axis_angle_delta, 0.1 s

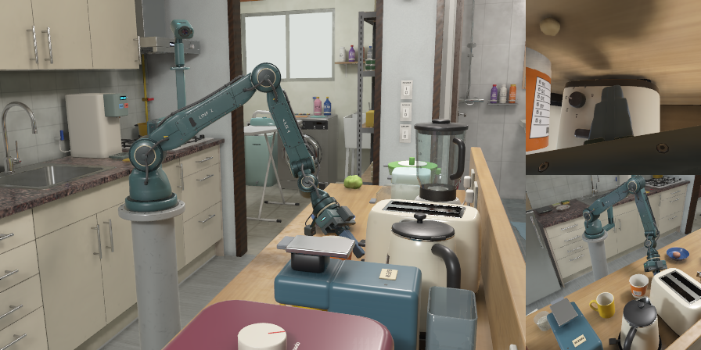R 535 -142 38, 52 -55 -66, 55 80 -24, 0. Camera 301 -1339 483, 0 98 -20, 100 -1 -2

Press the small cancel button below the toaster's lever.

position: 0.2 -0.3 -0.2; rotation: 0.71 -0.70 0.06 0.1
